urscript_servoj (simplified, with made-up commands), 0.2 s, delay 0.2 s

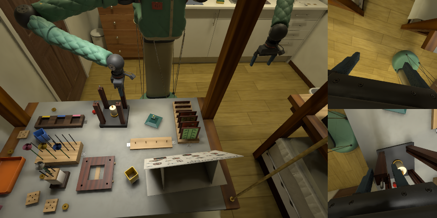R joints 80 66 -103 129 -108 76 -19, 552 -298 186, 0 0 -100, 100 -10 0, 46. L joints 16 108 -39 126 92 -63 27, 479 598 284, 0 0 -100, 0 -100 0, 110. Torso joints 829. Base. Camera 1317 -161 937, -62 10 -78, 12 99 3
right: servoj([1.4044, 1.1586, -1.7982, 2.2601, -1.8763, 1.3241, -0.3266])
right: rq_move(149)
left: servoj([0.2868, 1.8775, -0.6785, 2.1948, 1.5981, -1.0925, 0.4729])
left: rq_move(0)
set_torso([0.829])
set_base([0.000, 0.000, 0.0000])

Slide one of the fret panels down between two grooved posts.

right: servoj([1.4424, 1.1726, -1.7590, 2.2868, -1.8181, 1.3754, -0.3307])
right: rq_move(154)
left: servoj([0.2870, 1.8782, -0.6796, 2.1949, 1.5984, -1.0911, 0.4723])
set_base([0.000, 0.000, 0.0003])
